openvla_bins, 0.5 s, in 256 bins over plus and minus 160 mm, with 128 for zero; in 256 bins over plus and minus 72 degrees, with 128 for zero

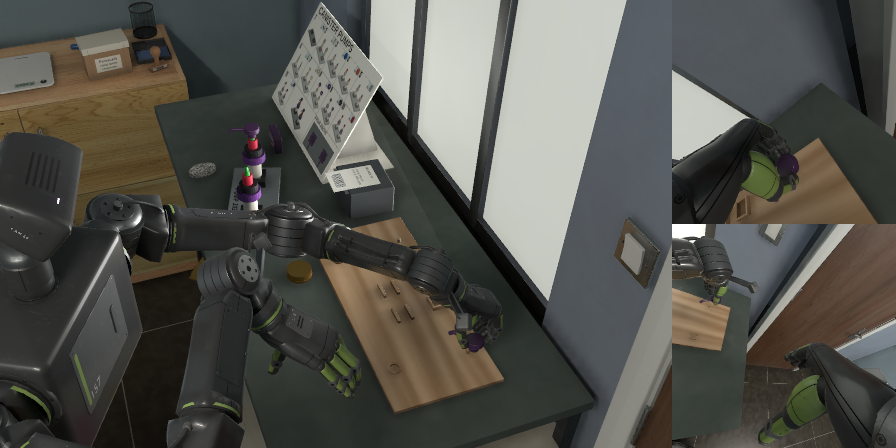R -34 218 1131, 0 76 65, 99 10 -11, 96, tips 15 -12 123, 21 106 124, 4 106 125, -13 107 122, -28 104 102. L 263 217 1448, 0 76 66, -95 20 -24, 28, tips 16 -25 124, 21 -68 125, 3 -69 126, -13 -62 122, -28 -65 109. Base. Camera 1183, 0 -76 -65

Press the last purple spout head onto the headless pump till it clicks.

128 127 129 128 128 128 255 128 128 128 128 128 128 128 128 128 128 128 128 128 128 128 62 66 156 128 117 119 36 128 126 127 128 129 128 128 129 128 128 128 128 128 128 128 128 128 128
